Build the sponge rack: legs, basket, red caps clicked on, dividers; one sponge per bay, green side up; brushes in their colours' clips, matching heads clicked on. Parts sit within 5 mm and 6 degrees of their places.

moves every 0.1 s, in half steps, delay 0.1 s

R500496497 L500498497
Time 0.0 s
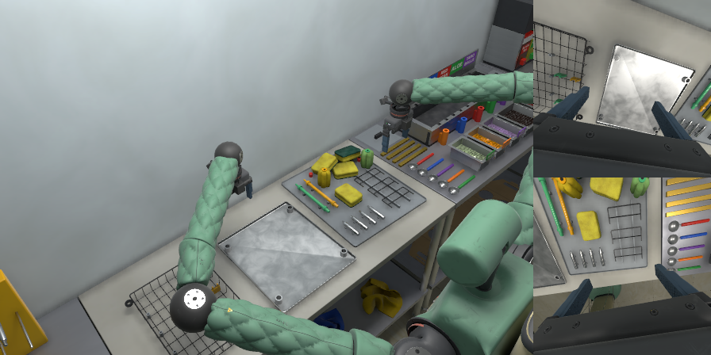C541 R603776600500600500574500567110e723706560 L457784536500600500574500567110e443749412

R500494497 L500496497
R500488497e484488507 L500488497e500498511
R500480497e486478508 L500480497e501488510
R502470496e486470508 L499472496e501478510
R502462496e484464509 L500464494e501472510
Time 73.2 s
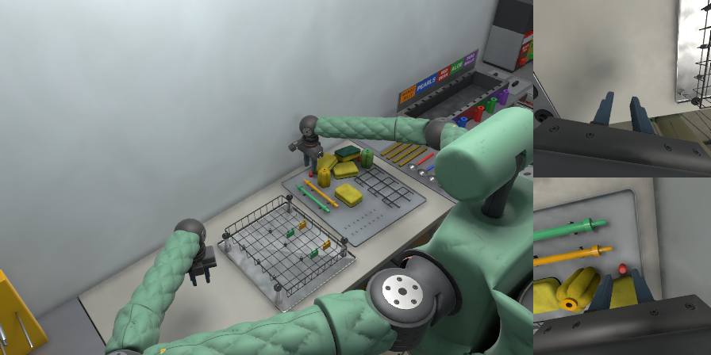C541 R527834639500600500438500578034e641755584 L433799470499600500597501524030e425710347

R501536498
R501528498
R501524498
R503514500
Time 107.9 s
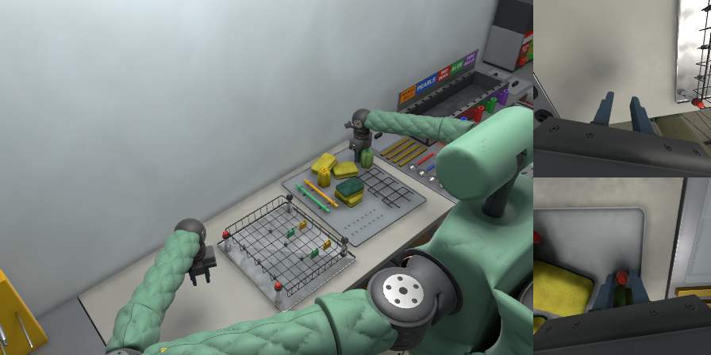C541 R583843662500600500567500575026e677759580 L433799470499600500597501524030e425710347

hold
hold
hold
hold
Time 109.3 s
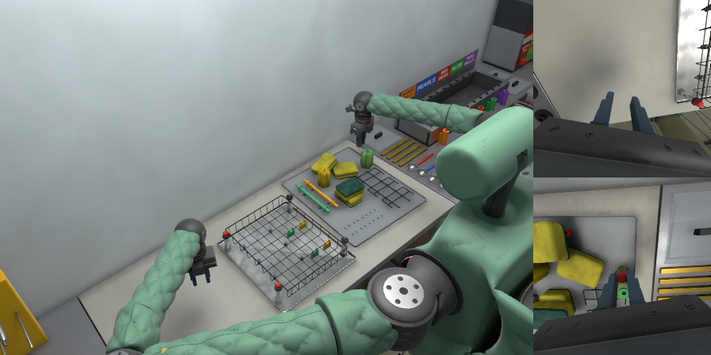C541 R583819660500600501566499575017e683750582 L433799470499600500597501524030e425710347

R479460410e517490498
R476484395
R475496392
R472500387
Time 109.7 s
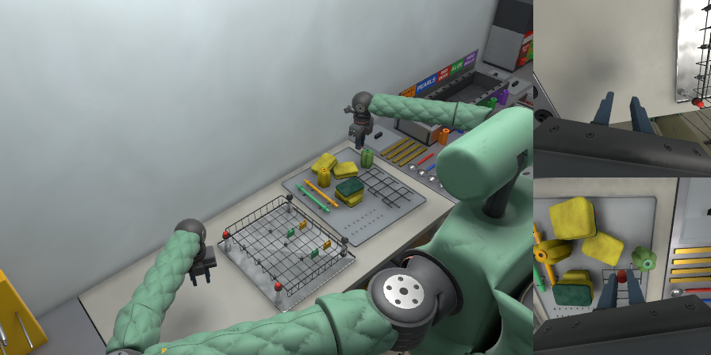C541 R578811640500600501567499575017e690746581 L433799470499600500597501524030e425710347

R474500391
R475502389
R475500389e494512498
R473500388e490512500
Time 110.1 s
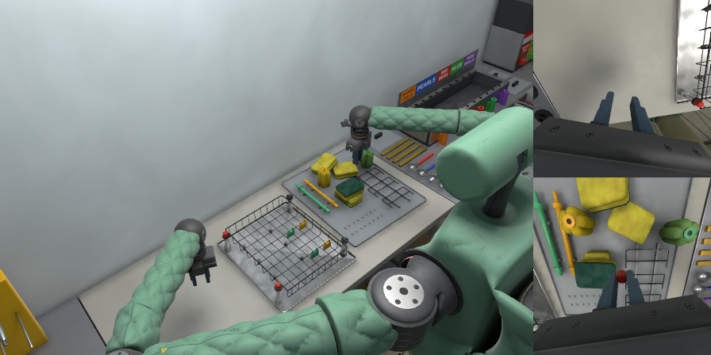C541 R572812617500600501567499575017e694749579 L433799470499600500597501524030e425710347

R474500391e484516501
R474502391e479520501
R474500391
R475500392
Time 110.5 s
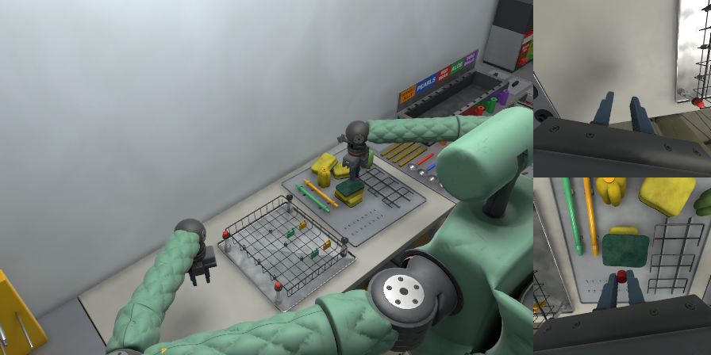C541 R566812593500600501567499575017e693751579 L433799470499600500597501524030e425710347

R476500390
R475500389
R475500392
R475500389
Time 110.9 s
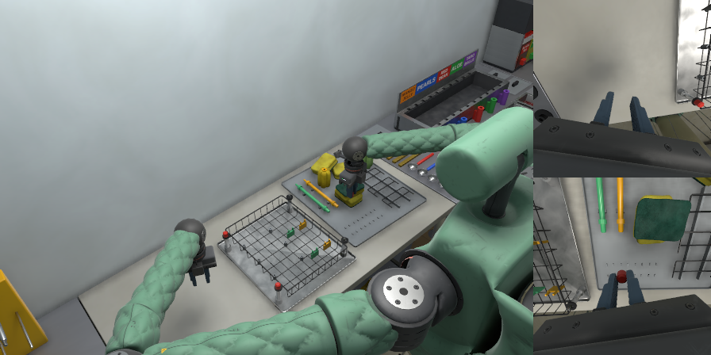C541 R561813570500600501567499575017e688756579 L433799470499600500597501524030e425710347

R474500391e448528502
R475500392e443528501
R477500393e440534499
R477500393e437538496
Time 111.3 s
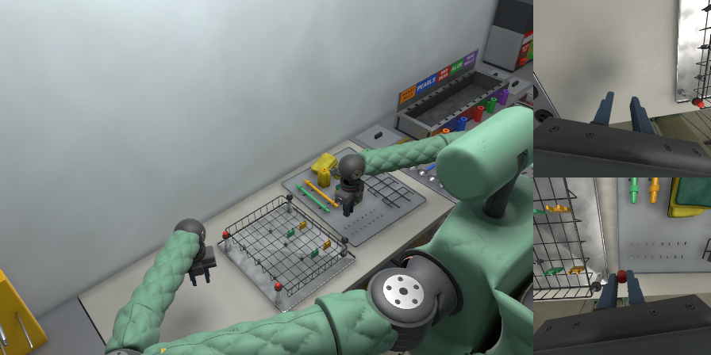C541 R555813547500600501567499575017e678762579 L432799470499600500597501524030e425710347

R477504396
R486522431
R495538468
R502528491
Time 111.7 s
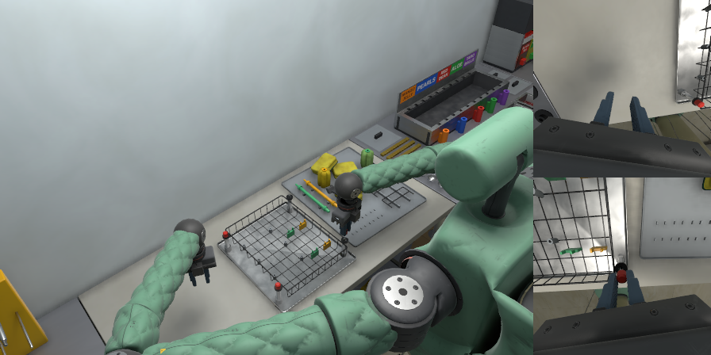C541 R550817529500600501567499575017e666769577 L432799470499600500597500524030e425710348

hold
hold
hold
hold
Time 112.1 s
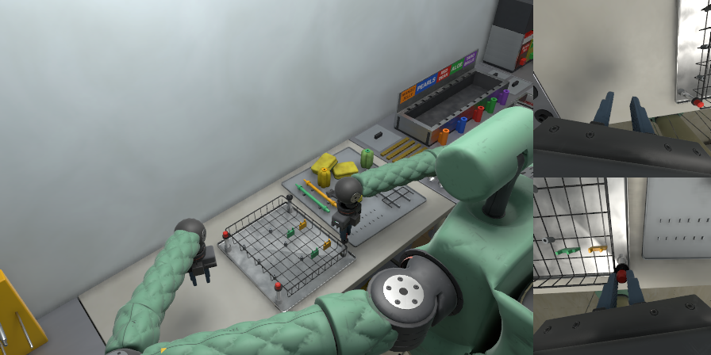C541 R550819528500600500567500575017e666771576 L433799470499600500597501524030e425710348

hold
hold
R503498502
hold
hold
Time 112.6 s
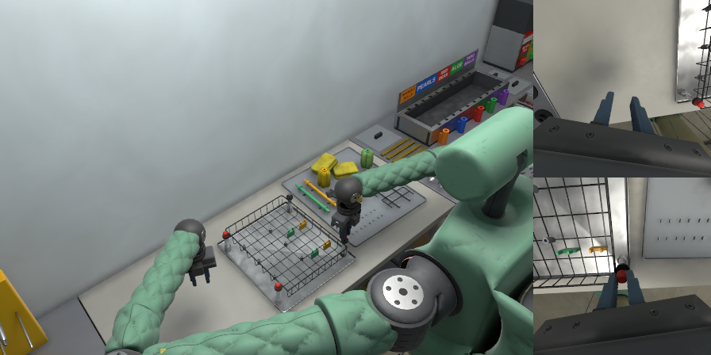C541 R550819528500600500567500575017e666771576 L432799470499600500597501524030e425710348

hold
R501508498
R501518498
R503522500
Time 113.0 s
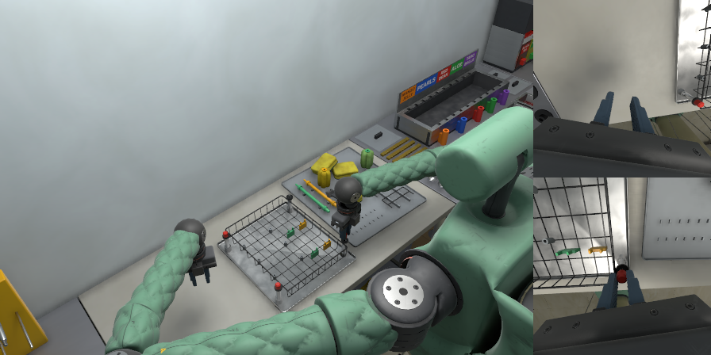C541 R550820529500600500567500575017e666772576 L433799470499600500597501524030e425710348

R503520500
R503518500
R504524498
R504526498
